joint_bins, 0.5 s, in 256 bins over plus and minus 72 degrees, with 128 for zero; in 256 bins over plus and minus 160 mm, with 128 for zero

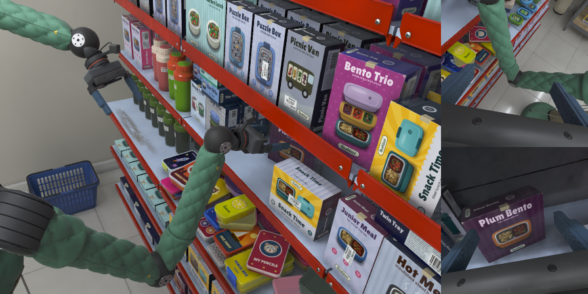R joints 32 19 35 124 -7 -81 -2, 650 -744 175, 69 -70 -20, -71 -70 0, 109. L joints 133 12 -103 108 -21 38 -41, 494 -310 293, -24 -66 -71, -94 35 0, 110. Torso joints 708. Camera -438 -847 832, 81 21 -55, 27 -96 4

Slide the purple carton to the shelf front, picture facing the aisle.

128 134 135 122 161 126 116 252 128 128 128 128 128 128 128 255 128
